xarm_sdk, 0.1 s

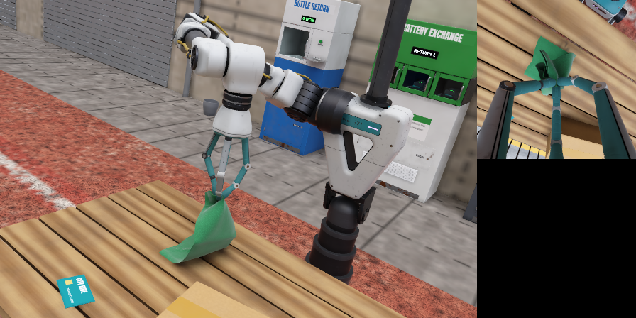R 532 -121 167, 0 0 -100, 1 100 0, 1, tips 0 -8 198, 6 3 200, -6 3 200. Base. Camera 1228 371 589, -78 -52 -36, -60 78 17
arm.set_servo_cartesian([532.4, -121.2, 167.4, -179.9, 0.3, 179.5])
arm.set_gripper_position(6)
arm.move_thumb(0.0, -7.7, 198.5)
arm.move_index(6.4, 2.7, 200.1)
arm.move_middle(-5.6, 3.0, 199.9)
base.move(0.0, 0.0, 0.0)

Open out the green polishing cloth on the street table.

arm.set_servo_cartesian([515.3, -106.9, 237.5, -179.9, 0.1, 179.5])
arm.set_gripper_position(50)
arm.move_thumb(0.0, 4.6, 194.0)
arm.move_index(-12.9, -7.2, 191.3)
arm.move_middle(13.7, -7.1, 191.2)
base.move(-0.1, -0.1, 0.0)
